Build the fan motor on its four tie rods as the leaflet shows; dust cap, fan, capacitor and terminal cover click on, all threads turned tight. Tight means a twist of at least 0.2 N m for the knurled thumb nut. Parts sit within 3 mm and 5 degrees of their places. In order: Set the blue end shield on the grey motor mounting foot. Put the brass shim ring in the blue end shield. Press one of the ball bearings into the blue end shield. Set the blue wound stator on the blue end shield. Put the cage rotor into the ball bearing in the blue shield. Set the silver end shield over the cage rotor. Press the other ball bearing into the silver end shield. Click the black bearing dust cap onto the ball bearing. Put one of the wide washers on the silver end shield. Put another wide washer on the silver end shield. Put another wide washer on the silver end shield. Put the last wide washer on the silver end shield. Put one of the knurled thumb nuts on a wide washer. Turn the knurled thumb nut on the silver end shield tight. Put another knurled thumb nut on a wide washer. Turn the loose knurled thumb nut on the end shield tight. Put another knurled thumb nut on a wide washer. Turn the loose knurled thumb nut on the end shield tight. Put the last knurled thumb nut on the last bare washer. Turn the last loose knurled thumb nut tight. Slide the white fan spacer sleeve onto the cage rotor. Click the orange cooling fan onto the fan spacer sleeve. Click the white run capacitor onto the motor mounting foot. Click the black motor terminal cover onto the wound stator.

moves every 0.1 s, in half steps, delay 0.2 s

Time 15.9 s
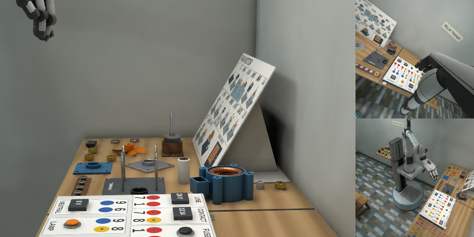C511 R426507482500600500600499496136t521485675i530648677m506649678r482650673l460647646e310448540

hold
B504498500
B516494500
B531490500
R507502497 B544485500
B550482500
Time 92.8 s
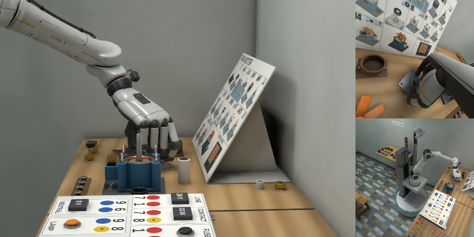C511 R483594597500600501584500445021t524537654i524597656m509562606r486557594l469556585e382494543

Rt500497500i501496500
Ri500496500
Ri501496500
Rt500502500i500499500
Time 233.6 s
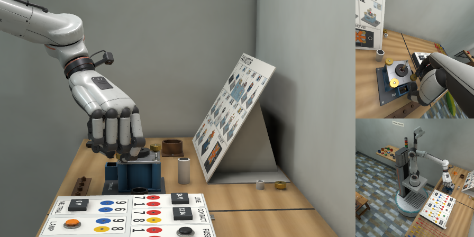C511 R465578537500600501574501433009t525546654i525590657m509562605r486557594l470556584e348487514

R524500507i500499500
R514500515
R513498514
R512500511t505503500
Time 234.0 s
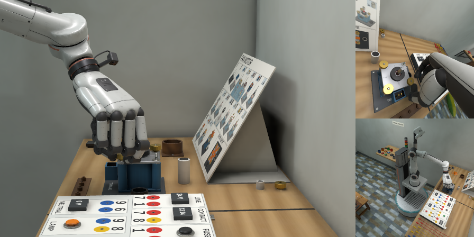C511 R469578535500600501574501433010t521543655i525588657m509561605r486557594l470556584e349487515

R513500509t506505500
R510500507t507507499
R508500503t508509498
Rt508511497
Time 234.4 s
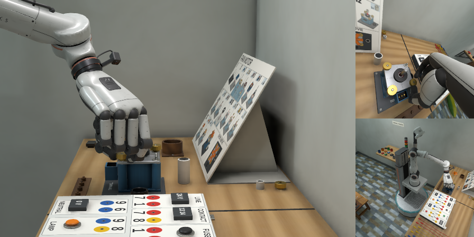C511 R471577537500600501574501433015t520539656i525588657m509561605r486557594l470556584e351487516

Rt508512497
Rt507513496
Rt505514495
R513498502t504515495
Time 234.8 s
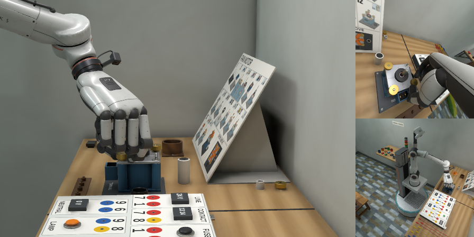C511 R471578537500600501574500433014t524539657i525588657m509561605r486557594l470556584e351487516

R524498512t503516495
R521498522t503516494
R498498528t501515494
R469498513t500507497
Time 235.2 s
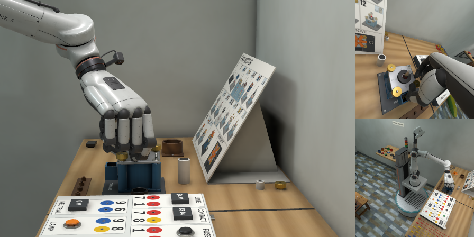C511 R473577540501600501574500433006t529547655i525588657m509561605r486557594l470556584e353486517

R448498474t500502499
R454498446t498493503
R481504443t492492503
R510504461t491494502
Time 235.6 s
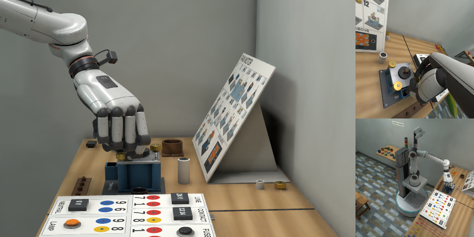C511 R469577541501600501574500433000t533556651i525592658m509562605r486557594l470556584e350487515

R525500495
R520498514t499497501
R513498516
R511498512t505500500
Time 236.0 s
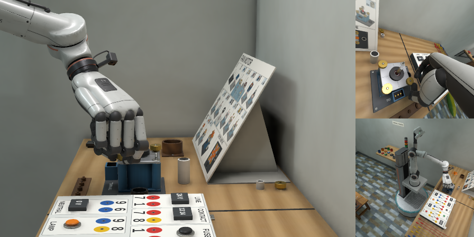C511 R469578534500600501574501433007t523546654i525588657m509561605r486557594l470556584e348487515

R512500511t507502500
R512500511t508504499
Rt510506498
Rt510508498
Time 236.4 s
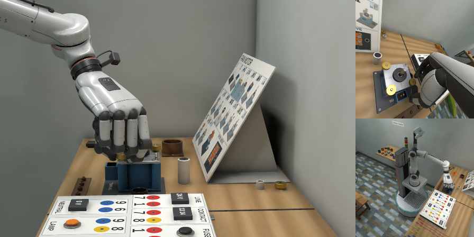C511 R470578536500600501574501433013t519541656i525588657m509561605r486557594l470556584e350487516

Rt509510497
Rt509511497
Rt508512496
Rt507514496
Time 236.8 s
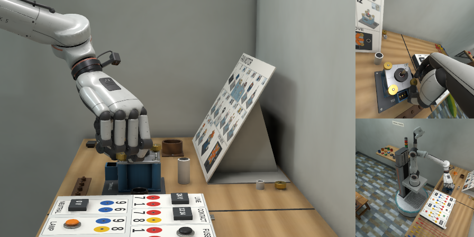C511 R471578537500600501574501433015t523539656i525588657m509561605r486557594l470556584e351487516

Rt507515495
Rt506515495
Rt506516495
Rt505517494
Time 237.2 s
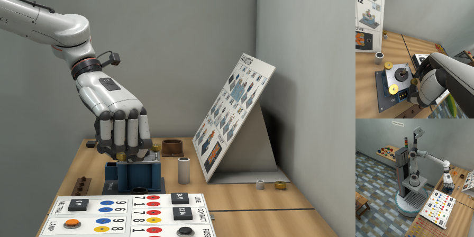C511 R470578537500600501574500433014t525540656i525588657m509561605r486557594l470556584e351487516

hold
Rt505518493
Rt504518493
Rt504519493
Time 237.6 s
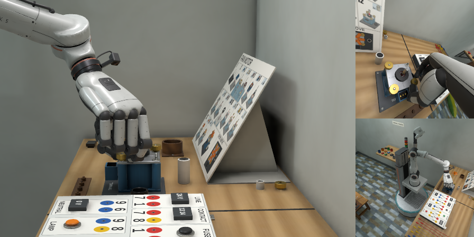C511 R470578538501600501574500433012t525541656i525588657m509561605r486557594l470556584e351487516

Rt504519492
Rt504519492
Rt504520492
Rt503519492
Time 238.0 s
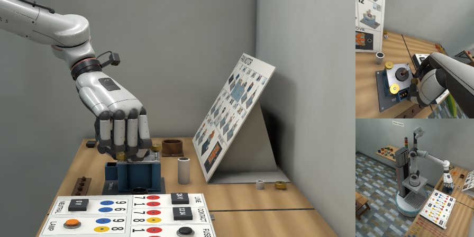C511 R470578538501600501574500433011t525542656i525588657m509561605r486557594l470556584e351487516

Rt503519492
R513496492
R516496494t503519493
R518496495t503520493
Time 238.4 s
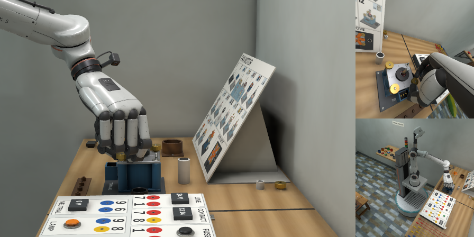C511 R470578538501600501574500433011t525543655i525588657m509561605r486557594l470556584e351487516

hold
Ri500500499
hold
Rt505520492
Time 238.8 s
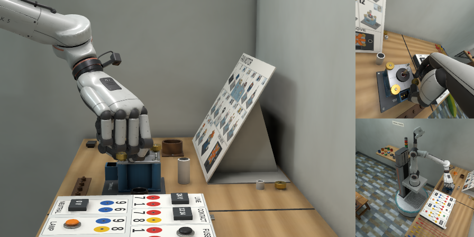C511 R471578539501600501574500433011t523543656i525588657m509561605r486557594l470556584e352486516

hold
hold
Rt506521492
hold
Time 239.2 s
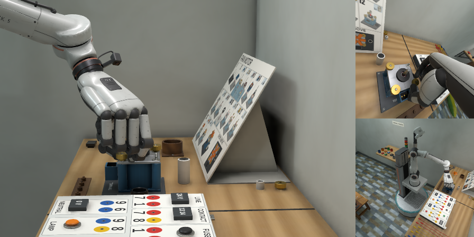C511 R471578539501600501574500433011t523542656i525588656m509562605r486557594l470556584e352486516

hold
hold
hold
hold
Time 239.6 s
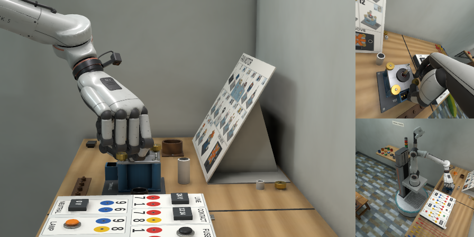C511 R471578539501600501574500433011t525543656i525588656m509562605r486557594l470556584e352486516

Rt503521492
hold
hold
hold
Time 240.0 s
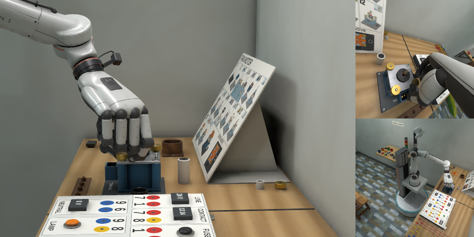C511 R471578539501600501574500433011t526543656i525588656m509562605r486557594l470556584e352486516

Rt502521492
hold
Rt501521492
R511498488
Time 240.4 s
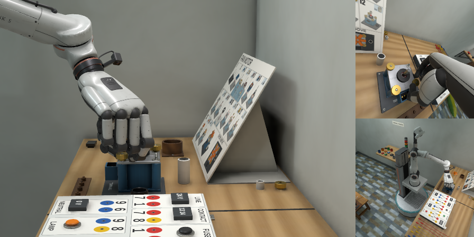C511 R471578539501600501574500433011t526543656i525588656m509562605r486557594l470556584e352486516

hold
Rt501520492
Rt500520492
R512498489
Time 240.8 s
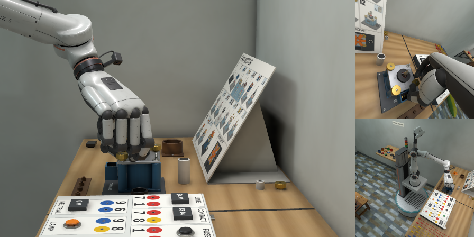C511 R471578539501600501574500433010t526543656i525588656m509562605r486557594l470556584e352486516

R515498493
hold
hold
hold
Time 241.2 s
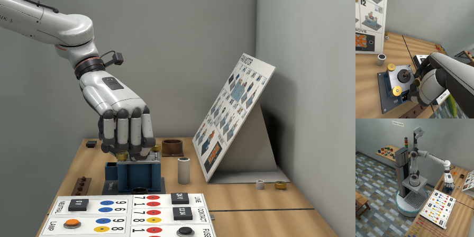C511 R472578540501600501574500433010t525543656i525588656m509562605r486557594l470556584e353486517

Rt500520492
hold
Rt500519492
hold
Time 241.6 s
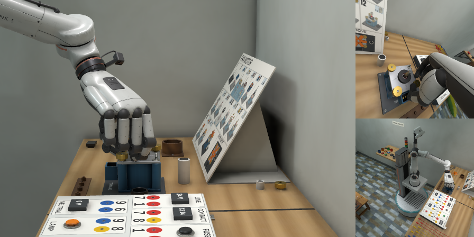C511 R472578540501600501574500432010t525544656i525588656m509562605r486557594l470556584e353486517

hold
R509498497
R511494505
R505480506t499517493
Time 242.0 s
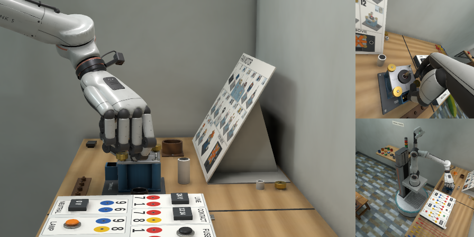C511 R472578540501600501574500432010t525544656i525588656m509562605r486557594l470556584e353486517

R499464502t499511494i499503500
R495458497503500499500t498495500i499504500
R504458491505500496500t500485504
R523472477507502493500t501485505
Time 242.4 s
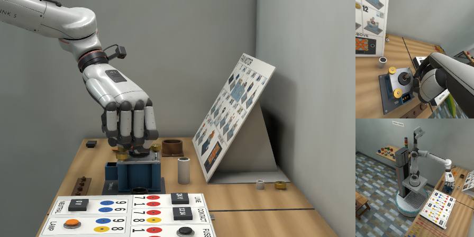C511 R473574541500600500574500432000t524560649i525589656m509562605r486557594l470556584e354486517

R540488460511502491500t501489503
R558500445514504487500
R570504434516506484500
R575510430517506483500
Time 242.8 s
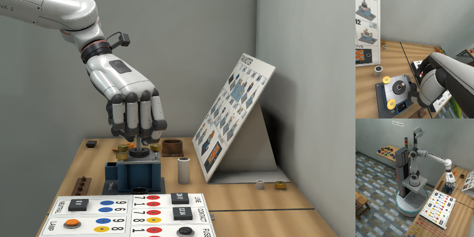C511 R478568537505600506573500432012t524543654i524592656m509562605r486557594l470556584e352486516

R578514430516506480500
R582518435518506478500
R586520443518506478500
R592522459516506477500
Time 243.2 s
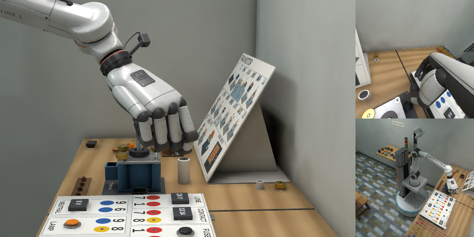C511 R495570524516597518571502429014t525541654i524592656m509562605r486557594l470556584e358486518

R597524480516506477500
R595524507516508477500
R590524528516508477500
R583522553516506477500
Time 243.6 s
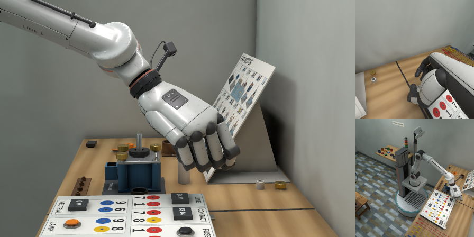C511 R516574516530591530569501427014t525541654i524592656m509562605r486557594l470556584e372488518

R575522567516506480500
R570520578511504484500
R568520581507502490500
R565520579503502495500
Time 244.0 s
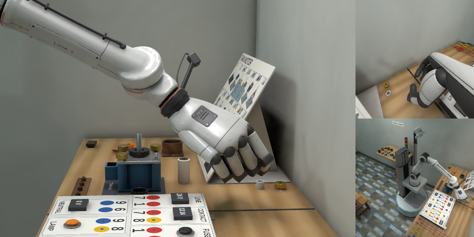C511 R537580528544581539565501424014t525541654i524592656m509562605r486557594l470556584e386492519

R559522573
R547526562
R536528547499500497500
R519526525
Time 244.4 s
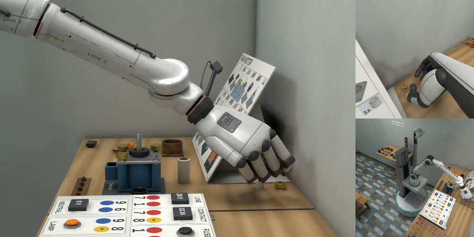C511 R550585544547579540564501424014t525541654i524592656m509562605r486557594l470556584e399498524

R505520511
R499510502
hold
hold
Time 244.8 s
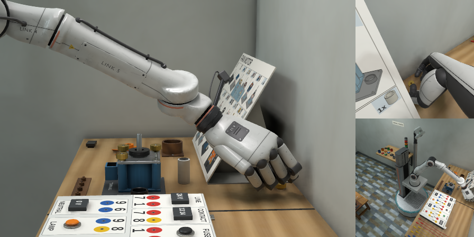C511 R554590549547579540564500423014t525541654i524592656m509562605r486557594l470556584e406503527

hold
hold
R503508502
R509516508
R510518510
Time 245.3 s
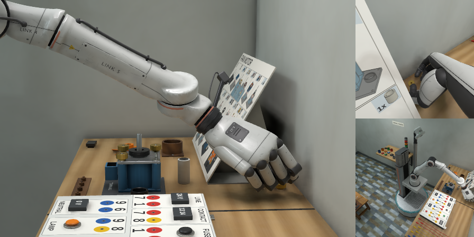C511 R554590549547578540564500424014t525541654i524592656m509562605r486557594l470556584e406503527

R509512508501500498500
R503506502
R500502500
hold
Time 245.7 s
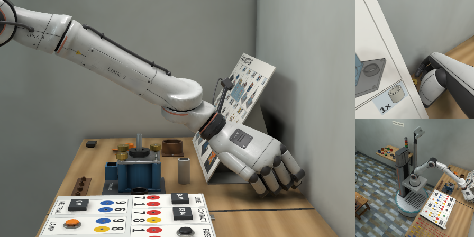C511 R556594551548578540565500424014t525541654i524592656m509562605r486557594l470556584e409505528

Rt500505500i500498500
Rt500507500i501495500
Rt500505500
Ri501495500
Ri500495500
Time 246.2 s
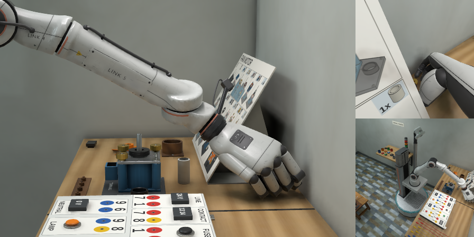C511 R557594551548578541565500424011t525544654i524591656m509562605r486557594l470556584e409505528

Rt500501500i500495500
Rt500499500i500499500
Rt500503498i500497498m500500498r500500498l501500498
Rt500507497i501494496m500499495r500500496l501500496
